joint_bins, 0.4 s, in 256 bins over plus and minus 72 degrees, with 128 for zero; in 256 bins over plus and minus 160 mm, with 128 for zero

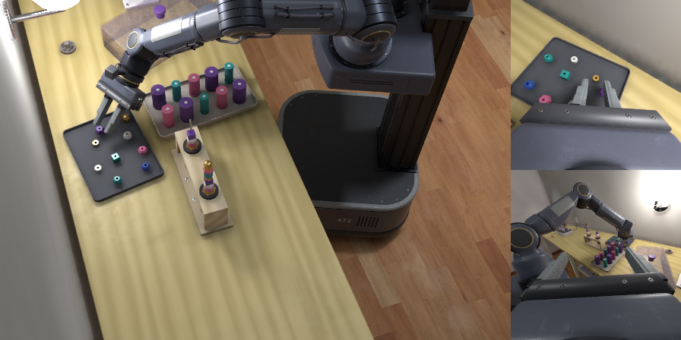R joints 17 2 -11 152 73 72 24, 268 -79 301, 33 94 -10, 94 -33 -6, 110. L joints 16 64 13 70 76 -52 112, 680 394 52, 44 60 -67, 81 -59 0, 28. Torso joints 522. Base. Camera 289 1452 1537, 1 -54 -84, -100 -6 3

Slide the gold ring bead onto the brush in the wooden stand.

128 128 128 128 128 128 128 255 131 136 127 115 127 132 125 65 128 128 128 128
